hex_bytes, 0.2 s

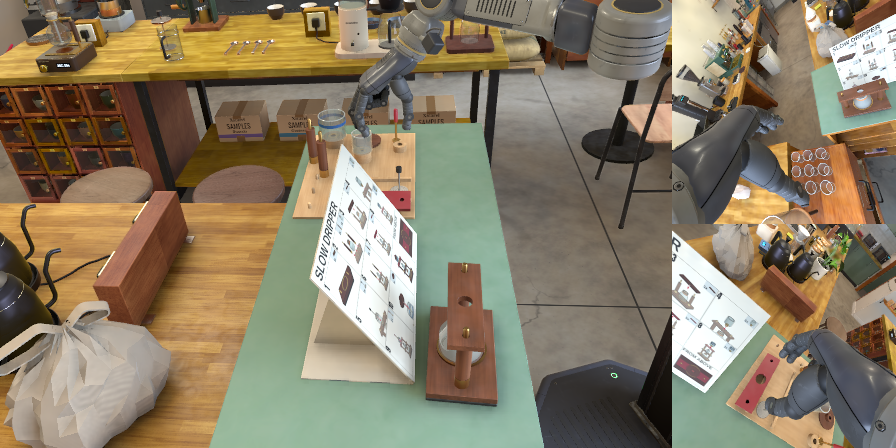R 51 486 946, 7 100 -2, -100 7 1, 60, tips 15 9 124, 23 84 125, 7 84 125, -10 40 66, -22 39 60. L 383 265 394, 0 100 0, 97 0 24, 96, tips 15 12 123, 21 -106 124, 4 -106 125, -13 -107 122, -28 -104 102. Base. Camera 1613, -5 60 80, 100 8 0

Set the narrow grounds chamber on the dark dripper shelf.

59D88680F7D37EF7B25FE800800800800800800800800800800800800800800800800800800800800800000800800800800800800800800800800800800800800800800800800
